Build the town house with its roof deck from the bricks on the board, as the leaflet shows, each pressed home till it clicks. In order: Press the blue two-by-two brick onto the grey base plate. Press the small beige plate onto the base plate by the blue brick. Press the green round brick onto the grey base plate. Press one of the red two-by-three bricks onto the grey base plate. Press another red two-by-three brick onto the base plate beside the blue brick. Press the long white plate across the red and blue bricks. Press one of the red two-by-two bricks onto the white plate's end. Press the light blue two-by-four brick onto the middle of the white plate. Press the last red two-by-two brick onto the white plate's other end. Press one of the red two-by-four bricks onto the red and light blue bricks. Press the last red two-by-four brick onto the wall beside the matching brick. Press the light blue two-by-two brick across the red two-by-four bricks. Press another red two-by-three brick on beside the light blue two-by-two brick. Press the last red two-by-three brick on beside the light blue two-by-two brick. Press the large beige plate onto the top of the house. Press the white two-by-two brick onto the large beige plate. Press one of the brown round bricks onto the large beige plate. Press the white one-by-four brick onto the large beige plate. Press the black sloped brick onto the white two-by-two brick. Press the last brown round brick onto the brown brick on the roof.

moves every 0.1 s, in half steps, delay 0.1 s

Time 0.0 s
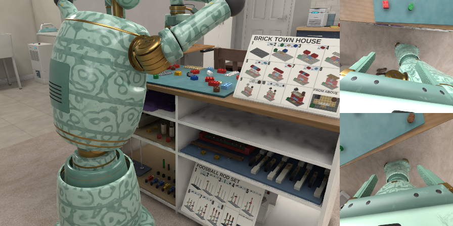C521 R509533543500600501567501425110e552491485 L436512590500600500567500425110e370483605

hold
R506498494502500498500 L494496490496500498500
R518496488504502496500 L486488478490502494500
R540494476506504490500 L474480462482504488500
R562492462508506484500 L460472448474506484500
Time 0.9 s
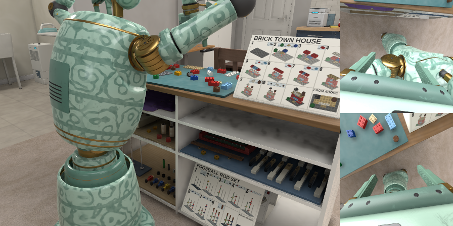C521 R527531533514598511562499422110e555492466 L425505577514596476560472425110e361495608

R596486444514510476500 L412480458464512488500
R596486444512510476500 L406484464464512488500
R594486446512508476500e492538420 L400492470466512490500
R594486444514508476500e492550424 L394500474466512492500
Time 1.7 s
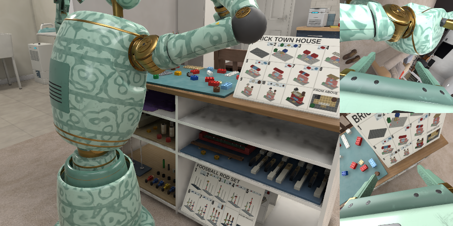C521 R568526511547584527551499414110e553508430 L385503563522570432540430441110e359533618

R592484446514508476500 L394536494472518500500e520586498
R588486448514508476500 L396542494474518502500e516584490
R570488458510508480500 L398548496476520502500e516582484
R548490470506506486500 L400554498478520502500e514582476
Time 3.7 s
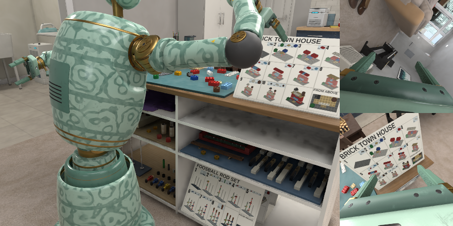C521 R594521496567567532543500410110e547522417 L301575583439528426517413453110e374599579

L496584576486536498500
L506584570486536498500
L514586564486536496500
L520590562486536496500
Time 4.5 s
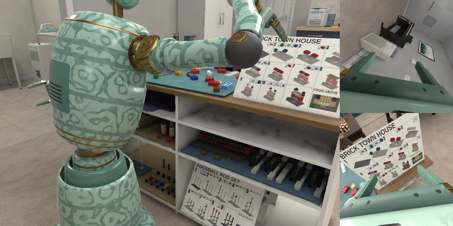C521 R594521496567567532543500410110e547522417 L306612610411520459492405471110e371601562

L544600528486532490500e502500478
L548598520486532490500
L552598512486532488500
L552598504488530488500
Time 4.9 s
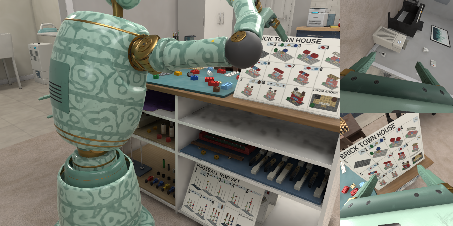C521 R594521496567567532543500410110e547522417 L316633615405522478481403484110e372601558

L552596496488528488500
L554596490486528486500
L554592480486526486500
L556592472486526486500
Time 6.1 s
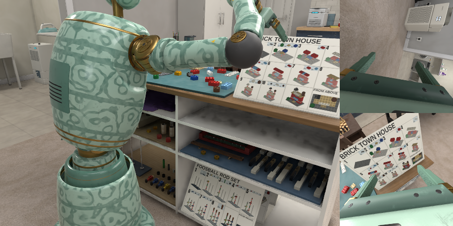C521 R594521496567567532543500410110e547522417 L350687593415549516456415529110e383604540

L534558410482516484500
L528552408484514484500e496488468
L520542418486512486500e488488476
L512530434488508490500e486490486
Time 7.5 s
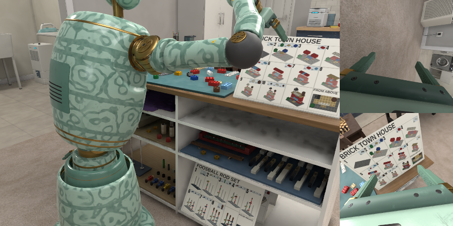C521 R594521496567567532543500410110e547522417 L358702567426565519449428548110e382601530

R490506514504494504500
R486510520504490508500
R480512526506488510500
R476514530508486512500
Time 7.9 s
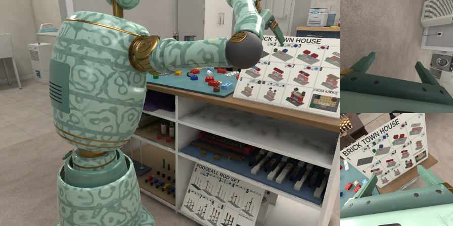C521 R592523499563569536547503412110e548522417 L358702567426565519449428548110e382601530

R470516536510484516500
R464516542512482520500
R456516546514482522500
R448514548518480524500
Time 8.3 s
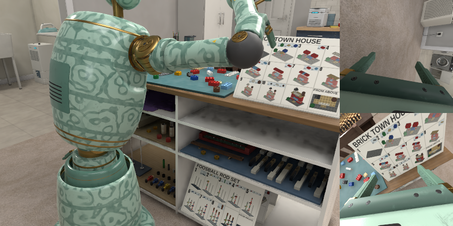C521 R586526506550573547556515418110e548522418 L358702567426565519449428548110e382601530

R442512550520478528500
R438508552522480532500
R432502554524480538500e500498502
R424494554528480542500e498494502
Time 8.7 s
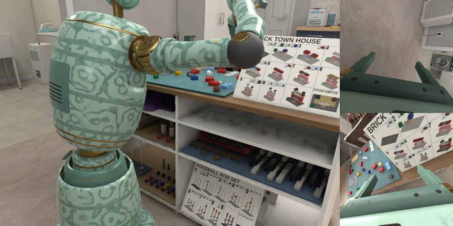C521 R574529517527573562562536430110e549522419 L358702567426565519449428548110e382601530

R422484552530482546500
R422476552530486550500
R426466550532488556500
R430454546534492562500
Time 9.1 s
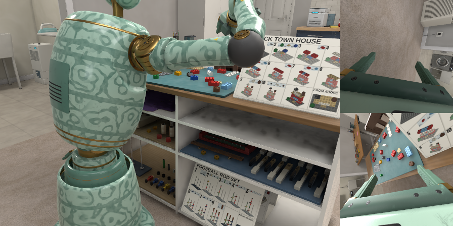C521 R558527528496563577552568448110e550521420 L358702567426565519449428548110e383601530

R440444540534496566500
R450434538532500570500e500500504
R466428536530504574500e502496506
R484424532528508578500e504500504
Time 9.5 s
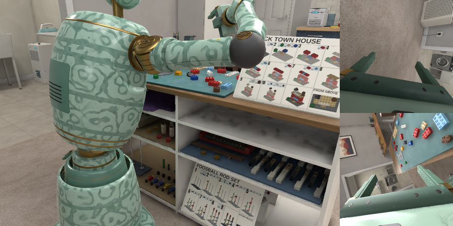C521 R545516536469536588514593467110e551522421 L358702567426564519449428548110e383601531

R504430528526514580500e502504504
R524434526522518584500e504504504
R544444524518520588500e502504506
R562460524512524590500e506502506
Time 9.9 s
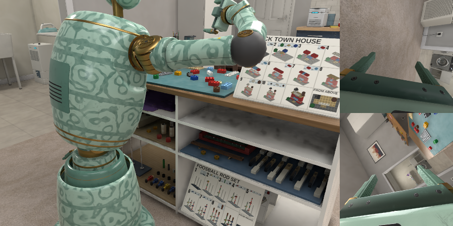C521 R545501543467500594456589484110e552522422 L358702567426565519449428548110e383601531

R576478522508528592500e506504510
R582498520502528590500e508504508
R586520520496530592500e508500510
R582536522492532590500e510494514
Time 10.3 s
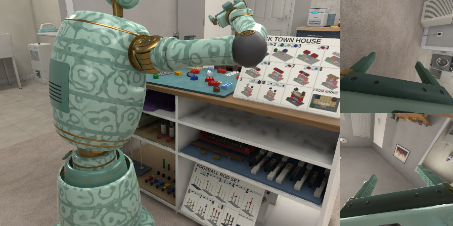C521 R560496548491481598410544500110e553522424 L358702567426565519449428548110e383601531

R570552520486532586500e512492518
R556570520478532584500e512492522
R538584518474532580500
R518592516468530576500
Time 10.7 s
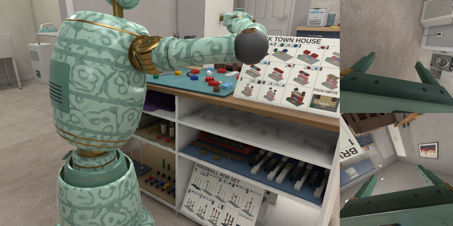C521 R574504552518492598402489517110e555521428 L358702567426565518449428548110e383601530

R498596512464528572500e518482536
R478594502460524564500e516486538
R462596494454522558500e516486540
R450588484452518550500e516482540
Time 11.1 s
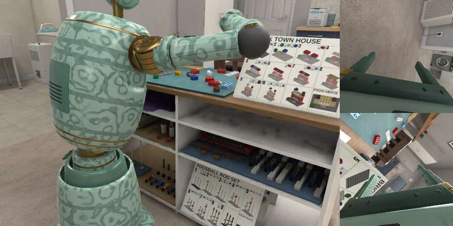C521 R576527556531535588430446546110e558518435 L358702567426564518449428548110e383601530

R440582476450514546500e514484540
R438570468452512540500e512486538
R434560462452508534500e510484538
R434550456452504528500e510482536
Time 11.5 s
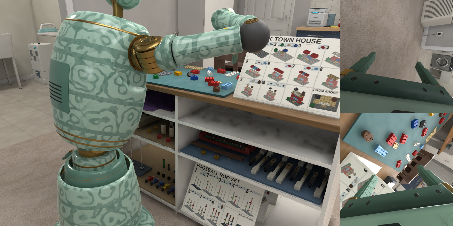C521 R564544551522572566455448572110e561515443 L358702567426564519450428548110e383601531

R438540454454502522500e508484536
R444530452456500518500e506488536
R450520454460498516500e506492532
R454514456464496512500e504490530
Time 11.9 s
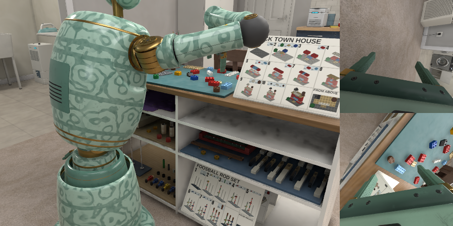C521 R551554541510592538464468588110e562512450 L358702567426564519450428548110e383601530

R460510460468496510500e504492526
R468504464472494506500e502494524
R474502468474494506500e502494524
R478500474478494504500e502494520
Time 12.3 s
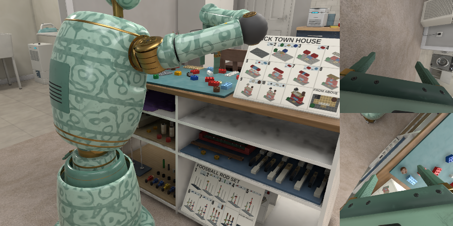C521 R543556533503598518464485592110e563511455 L358702567426565519450428548110e383601530

R482500480484496502500e502498514
R486498484488496502500e502500510
R492498488492496502500
R496498492494498500500
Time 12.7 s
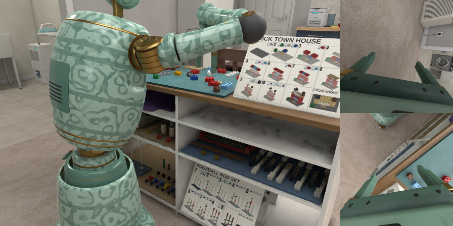C521 R539556527500600503460498592110e563510458 L358702567426565519450428548110e383601531

hold
hold
hold
R498496500 L502496500
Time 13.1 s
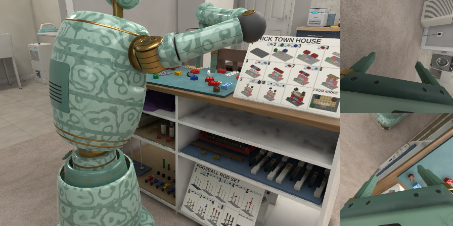C521 R538556526500600500459500591110e563510459 L358702567426565519449428548110e383601530

R498482500e498496500 L502486502e500488498
R498470498e496490498 L502474502e498476498
R498470498e496486498 L500470500e498472500
R500486500e498494500 L496480498
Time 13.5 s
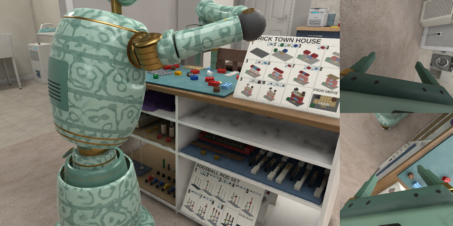C521 R538552526500600500459500591110e562509459 L359699567426565519449428548110e382599530

Re500502504
L498500498
hold
hold
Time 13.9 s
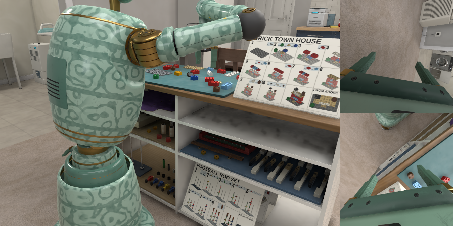C521 R539551526500600500459500591110e562508459 L358697567426564519450428548110e382596530

hold
Le494500506
Le484500516
Le478500522
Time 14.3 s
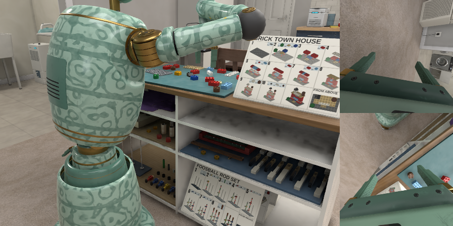C521 R538551526500600500459500591110e562508459 L358697567426565518449428548110e382596530

hold
hold
hold
B501503502
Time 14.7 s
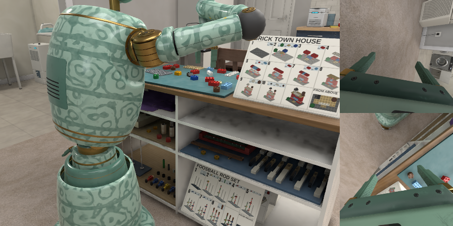C521 R538551526500600500459500591110e562508459 L358697567426564519450428548110e379596533

B504512506
B507525512
B511538519
B514548524
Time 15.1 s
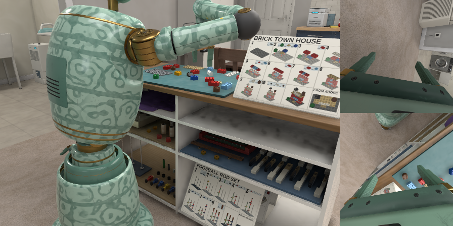C521 R534551536500600500457500590110e560508466 L353697572425564517448428547110e376596537

B516554527
B517559530
B517561531
B516559529
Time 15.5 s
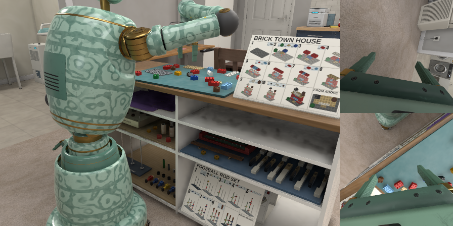C521 R519551567500600500450500586110e551508498 L336697588424564510445428542110e362596554

B514551526
B512543522
B509531516
B506517508
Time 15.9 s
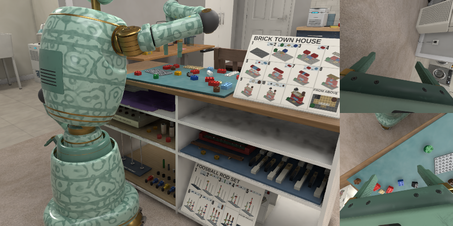C521 R505551591500600500444500583110e540508528 L321697599424565505442428539110e347596569

hold
hold
hold
hold
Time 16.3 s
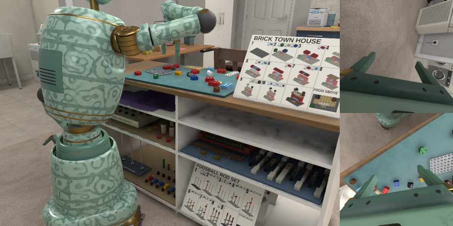C521 R502551596500600500443500582110e538508534 L317697602424564504441428538110e344596572

hold
hold
hold
hold
R512504504
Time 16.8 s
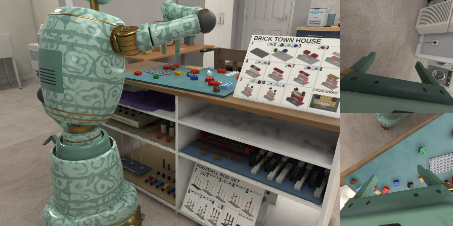C521 R502551596500600500443500582110e538508534 L317697602424564504441428538110e344596572

R530512512
R554528522
R574542532
R584554536
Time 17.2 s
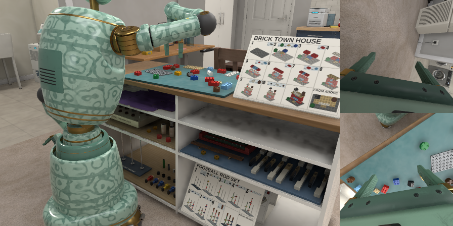C521 R508554599500600500443500582110e538511534 L317697602424565504441428538110e344596572

R588562536500498500460
R582566532502498498460
R572566530502498498460
R552552522502500498473
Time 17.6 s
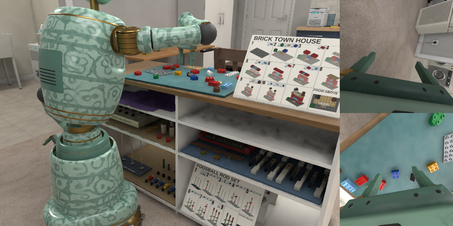C521 R526567606499600499442500582070e539522536 L317697602424565504441428538110e344596572

R532534514
R514514506
R504504502
hold
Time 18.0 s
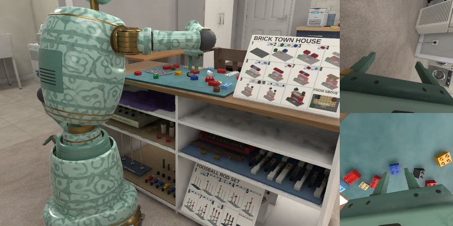C521 R533575610500600500442500582043e539527538 L317697602424565504441428538110e344596572

hold
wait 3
R498496500
hold
hold
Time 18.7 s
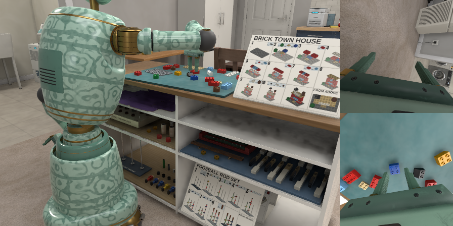C521 R534575610500600500442500582043e539527538 L317697602424565504441428538110e344596572

R500500500
hold
R502502498
R504508496500504500500
R508514496500508500500
R510514496500508500500
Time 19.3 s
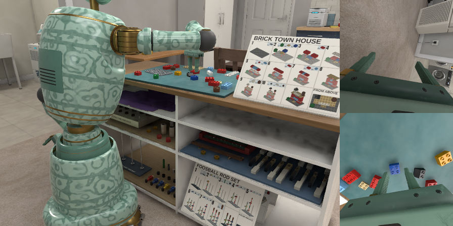C521 R534575610500600500443500582043e539528538 L317697602424565504441428538110e344596572

R508524496
R502540496500502500500
R500542498
R500524500
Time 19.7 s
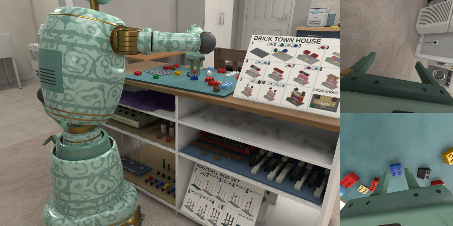C521 R536581609500600500446500584043e539531537 L317697602424565504441428538110e344596572

hold
hold
R498500500500500500460
R498500500500500500460
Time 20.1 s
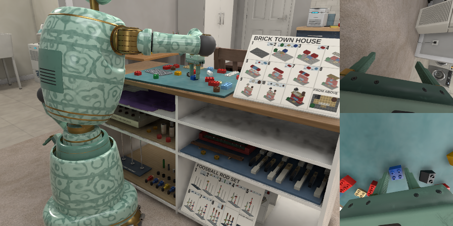C521 R536584609500600500446500584043e539532537 L317697602424565504441428538110e344596572

R500498500500500500469
R500498498
R498496500
R496486502
R490474510
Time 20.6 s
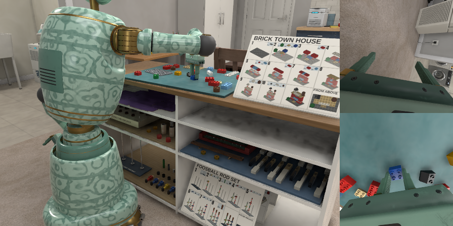C521 R536584609500600500446500584031e539532537 L317697602424565504441428538110e344596572

R474464524
R458462542
R440464558500496500500
R430470570500494500500
